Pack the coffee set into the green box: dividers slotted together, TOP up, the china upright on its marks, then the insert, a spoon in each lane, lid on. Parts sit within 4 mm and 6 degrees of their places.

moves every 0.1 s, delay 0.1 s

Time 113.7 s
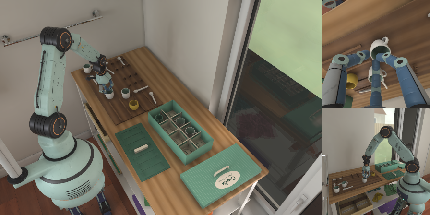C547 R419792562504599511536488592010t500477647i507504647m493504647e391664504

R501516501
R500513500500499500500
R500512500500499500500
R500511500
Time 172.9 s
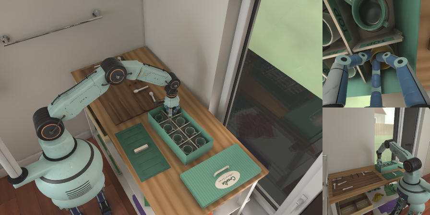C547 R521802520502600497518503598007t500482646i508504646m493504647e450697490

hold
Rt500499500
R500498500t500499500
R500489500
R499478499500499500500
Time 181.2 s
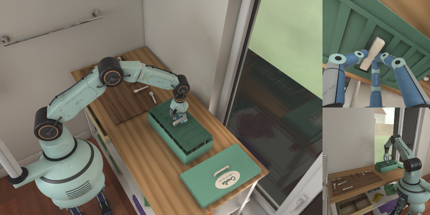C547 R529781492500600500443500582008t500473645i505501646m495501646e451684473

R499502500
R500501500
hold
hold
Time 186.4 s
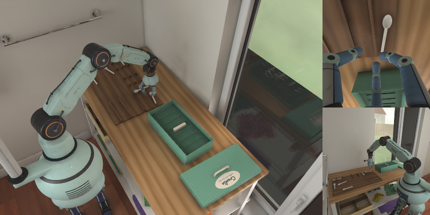C547 R488792557501600500599500484031t500460646i513508646m486508646e431687505

R472513543501545500500
R473513542500544500500
R477511536500538500500
R482509528501530500500
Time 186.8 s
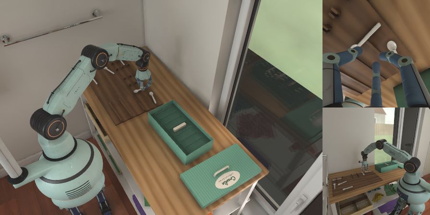C547 R476797575500600500568500427031t500460646i513508646m486508646e426695515

R491507514501516500500
R497507504
hold
hold
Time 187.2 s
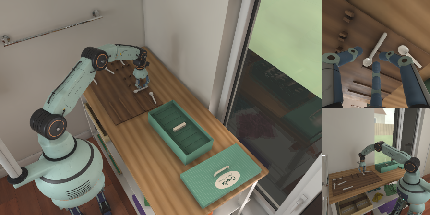C547 R472801581500600500552500414031t500460646i513508646m486508646e424701519

hold
Rt500498501i503501501m497501501
Rt500491503i517509506m484509506
Rt500472503i533518506m466519506
Rt500465501i543525503m457525503
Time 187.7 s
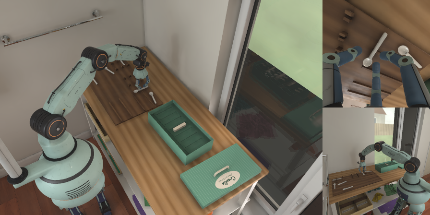C547 R472800581500600501552500415038t500457647i517510648m483510648e424700519

Rt500471498i536521498m465520498
Ri530518493m471517493
Rt500492498i518510494
hold
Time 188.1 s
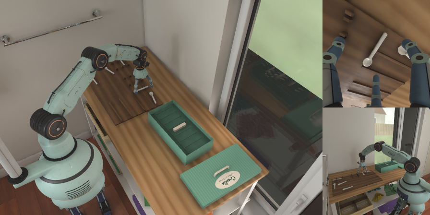C547 R472800581500600501552500415129t500422648i561535651m439535651e424700519

Rt500497499
Rt500498499
Rt500503499i497498500m504498500
Rt500519506i483491505m516491505
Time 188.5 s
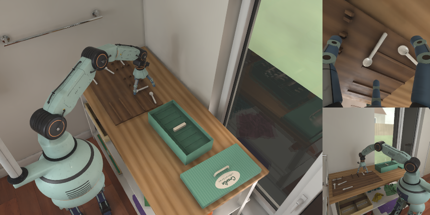C547 R472800581500600501552500415142t500418647i571541647m430541647e424700519

Rt500524507i483491505m516491505
Rt500524506i483491504m516490504
Rt500516502i483490502m517490502
Rt500510500i483490501m517490501
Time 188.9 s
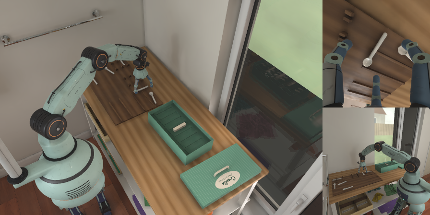C547 R472800581500600501552500415109t500440653i555532651m445532651e424700519

Rt500507500i486491500m515492500
Rt500507499i489493499m512494499
Rt500509498i492495498m508495498
Rt500509498i494497498m506496498
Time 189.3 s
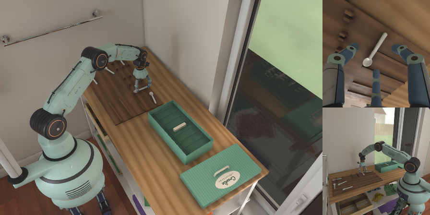C547 R472800581500600501552500415073t500452653i537521652m463522652e424700519

Rt500510497i495497498m505497498
Rt500510496i495497497m505497497
Rt500509496i495497497m505497497
R500503500t500500492i498499484m502499484
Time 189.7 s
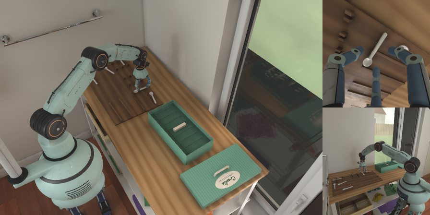C547 R472800581500600501552500415054t500464650i530517649m470517649e424700519

R500507500t500500488i499500485
R500508500t500500486m499501488
Rt500503490
Rt500498499i500500499m501500499
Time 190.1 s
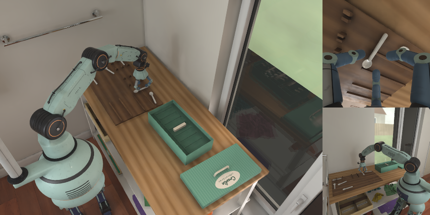C547 R472803581500600501552500415046t500468637i526515634m473515634e424702519

R500500500t500498500
Rt500501499
Rt500501500i497498499m503498499
R500505500t500504499i496497500m504497500
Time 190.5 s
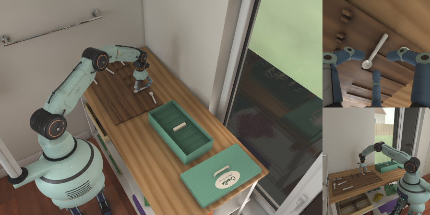C547 R472803581500600501552500415046t500467634i527516633m474515633e424702519

R499513500t500504499i495497500m504497500
R499516500i496497500m504497500
R500516500t500505499i495497500m505497500
R500511500t500506500i495497500
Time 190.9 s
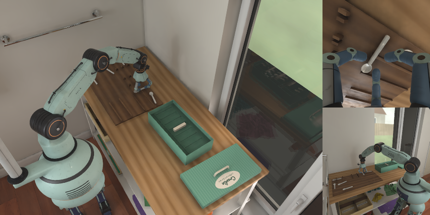C547 R472807581500600501552500415036t500472633i522513633m478513633e424704520

R500505500i495498500m505498500
Rt500504500i495497500m505498500
Rt500503500i495497500m505497500
Rt500504500i495497500m504497500
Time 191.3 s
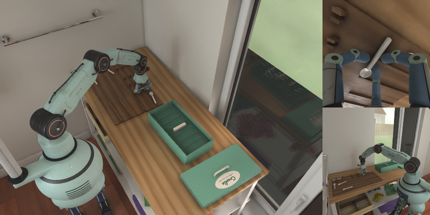C547 R472810581500600501552500415024t500478633i517510633m483510633e425706520

Rt500504500i495497500m504497500
Rt500505500i495497500m505497500
Rt500505500i495497500m505497500
Rt500505500i495497500m505497500
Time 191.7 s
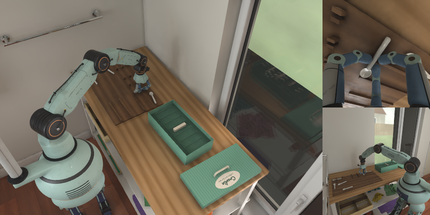C547 R472810581500600501552500415013t500482633i511506633m488507633e425706520

Rt500500499i495497499m505497499
Rt500499499i499499499m505497499
Rt500502498i498498498m502498498
Rt500506497i496497496m503497496
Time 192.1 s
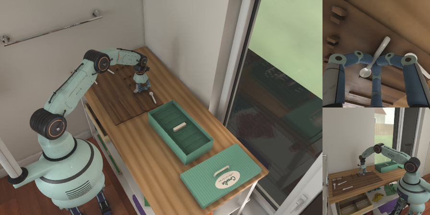C547 R472810581500600501552500415007t500483633i507505634m493505633e425706520

Rt500508496i493496494m506496494
Rt500508496i492495494m507495494
hold
R500497500m506495495
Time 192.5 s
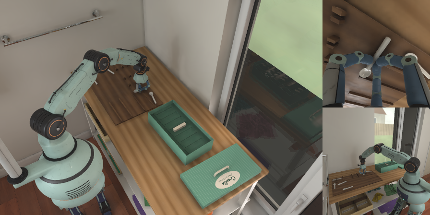C547 R472810581500600501552500415005t500484633i506505632m494505632e425706520

R500490500
R500483500
R500480500
R500484500
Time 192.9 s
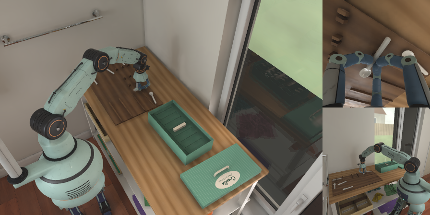C547 R472806581501600501552501415005t500485633i506505633m494505632e424704520

R500491500
hold
hold
R501487498500499500500
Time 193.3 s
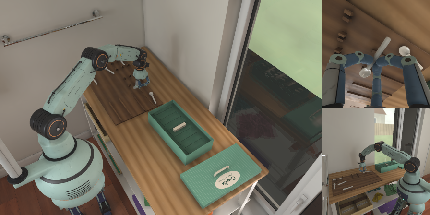C547 R472802581500600501552500415005t500485633i506505633m494505632e424701519

R504473494500495500500
R511467483500485500500
R518469472500474500500
R524479463500466500500
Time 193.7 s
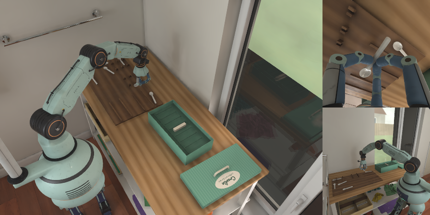C547 R474792577501600501561500421005t500485633i506505633m494505632e424694515

R527492459499462501500
R528499458499461501500
R528501457500461500500
R527500457500461500500
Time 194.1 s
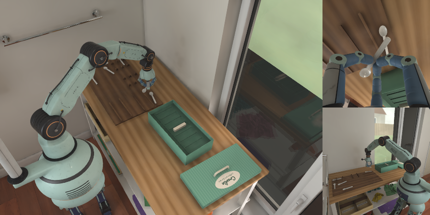C547 R486787559500600501594500465005t500485633i506505633m494505632e428686506

R528499457499460500500
R528500457499460500500
R527501457499460500500
R527500457499460500500
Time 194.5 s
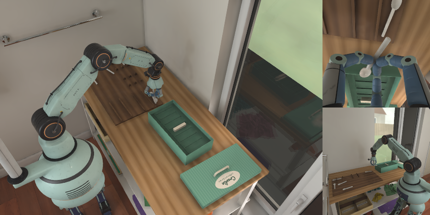C547 R498787540500600500597500524005t500485633i506505633m494505632e435683498

R527500458500461500500
R528500458500461500500
R528500457500460499500
R528500456500459499500
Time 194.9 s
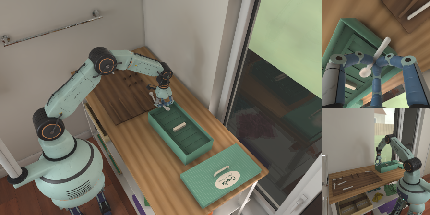C547 R510787521500600500567500575005t500485633i506505633m494505632e441682489

R527500458499460499500
R528500457499460499500
R528501458500461500500
R528500458500461500500
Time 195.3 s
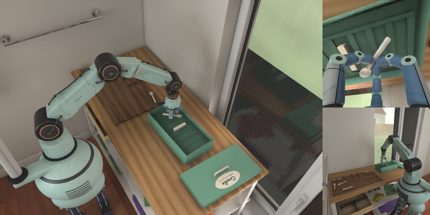C547 R522787502501600500511500599005t500485633i506505633m494505632e448684479

R527500459500462499500
R523500463500466499500
R518501471500473499500
R511503483500484499500
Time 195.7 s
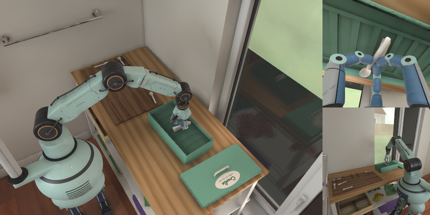C547 R533787484501600501456500590005t500485633i506505633m494505632e455688469

R504505495
R500503500
hold
hold
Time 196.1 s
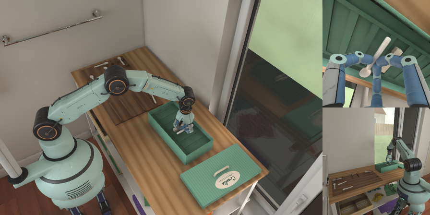C547 R536789479502600501444500583005t500485633i506505633m494505632e457690467

hold
R501509500
R501518499
R501520499
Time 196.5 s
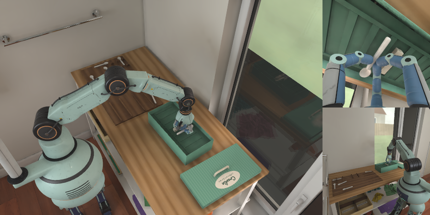C547 R536791479502600501444500583005t500485633i506505633m494505632e457691467

R500515500
R500509500
hold
hold
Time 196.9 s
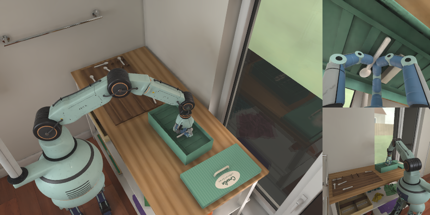C547 R537797479502600501444500583005t500485633i506505633m494505632e459695467

hold
R500499500t500503498i497497497m503497497
R500498500t500501500i499500500m501500500
R500496500t500498500i502501500m498501500
R500495500t500495500i504502500m496502500
R500492500t500489500i512506499m489506499
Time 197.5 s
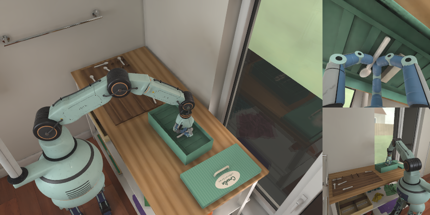C547 R537796479502600501444500583006t500484633i507506633m493506633e459694467

R500489500t500485500i518509500m482509500
R499482501t500490500
R497476503500499500500
R485473512500495500500
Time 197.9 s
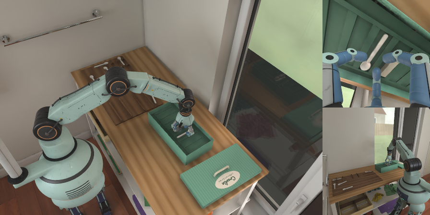C547 R537791479502600501444500583037t500470633i522513633m479513632e458691467

R471477524500491500500
R460488534500488500500
R454500538500487500500
R452507539500486501500
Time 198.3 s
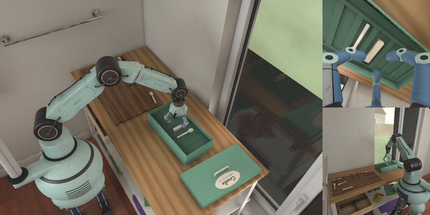C547 R525782489503600501435501576044t500469633i526515633m474515632e448680472

R452508540500485501500
R452507540499485501500
R452507539499486500500
R452507539500486500500
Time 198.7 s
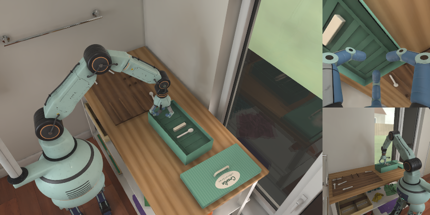C547 R504785507502600501420501560044t500470633i526515633m474515632e437672482

R453507539500486501500
R453507539500486501500
R452507540500486501500
R453507539500486501500
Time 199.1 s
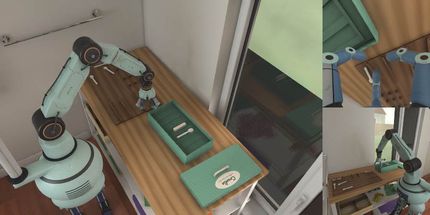C547 R483788524502600500409502541044t500470633i526515633m474515632e425669491

R454507539501486501500
R454507539501486501500
R453508539500486500500
R452508540500486500500
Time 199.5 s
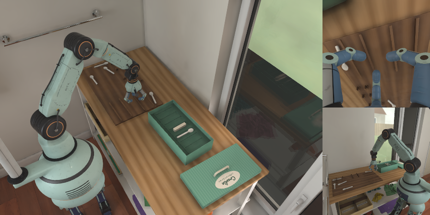C547 R463791542502600501402501520044t500470633i526515633m474515632e415669500

R452507540500485501500
R454507539500485501500
R453508540501486501500
R453508539501486501500
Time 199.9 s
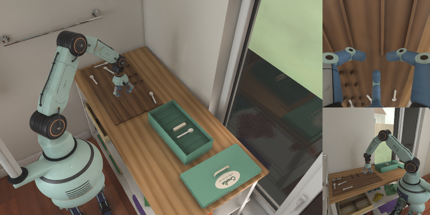C547 R441795560502600500400502498044t500470633i526515633m474515632e404672509

R453507539500486501500
R453507540500486500500
R452508540501486500500
R454508539501486501500
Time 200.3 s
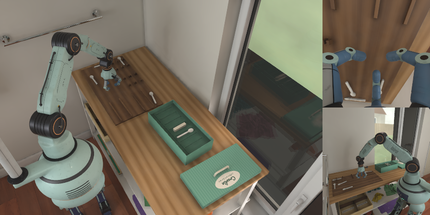C547 R420798578501600500403501476044t500470633i526515633m474515632e394678518

R452508540500485501500
R452508540500486501500
R455507538501487501500
R462506533501488500500
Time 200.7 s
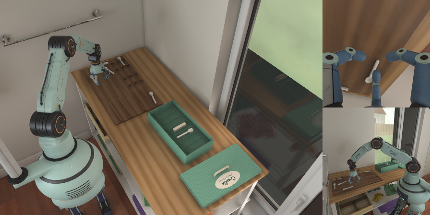C547 R399801595501600500410501456044t500470633i526515633m474515632e385689526

R470506526501490500500
R483506514
R495506504501499501500
hold
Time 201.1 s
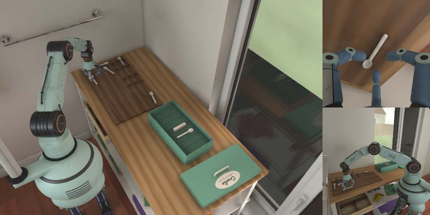C547 R386804606501600500417501444044t500470633i526515633m474515632e379698531

R501501500
hold
hold
R500508500t500503500i496497500m504497500
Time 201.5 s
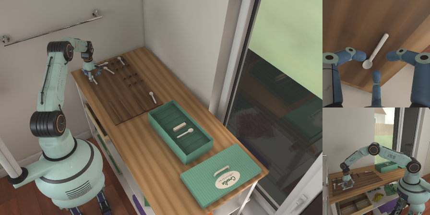C547 R386805607500600501417501444044t500470633i526515633m474515632e379699531

R500516500
R499518500i496497500
R500515500t500506500i495497500m504498500
R500508500i495498500m504498500
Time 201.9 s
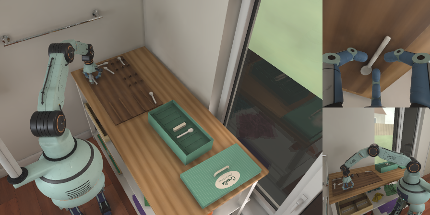C547 R386811607500600501417501444036t500472633i522512633m478513632e379702533

Ri495498500m504498500
Rt500503500i495497500m504498500
Rt500503500i495497500m504498500
Rt500504500i495497500m504498500
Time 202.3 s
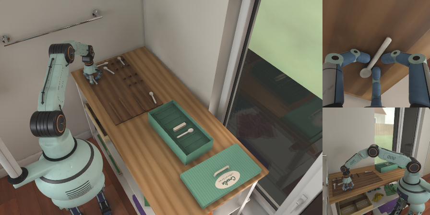C547 R386812607500600501417501444024t500478633i516510633m482510632e379704533

Rt500504499i495497499m504497500
Rt500504499i495497499m504497500
Rt500504500i495497500m504497500
Rt500504500m504498500
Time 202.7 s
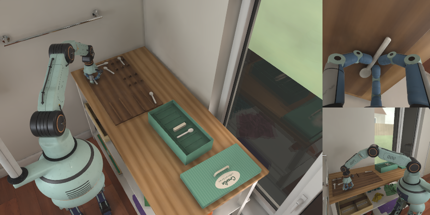C547 R386812607500600501417501444013t500483632i510506632m487507633e379703533

Rt500499500i496497500m504498500
Ri495497500m504498500
Ri500499499m505497500
hold
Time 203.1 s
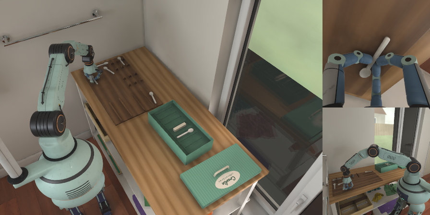C547 R386812607500600501417501444008t500482633i507505634m491505633e379703533

Rm505497500
Rt500503499i496498498m502499498
R500499500t500505498i493496496m504497496
R500494500t500507496i490495494m506496493
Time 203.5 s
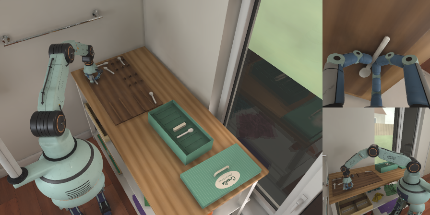C547 R386812607500600501417501444006t500482633i508504632m494504633e379703533

R500487500t500506497m506496494
R500481500t500506497i492495495
R500479500
R500487500m507496495
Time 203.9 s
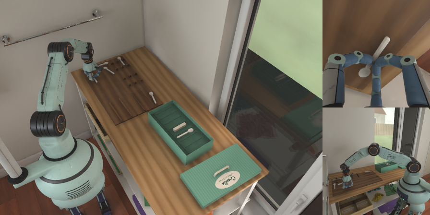C547 R386806607500600501417501444004t500483633i505504632m494504632e379700532

hold
hold
hold
hold
R504487497500501500500
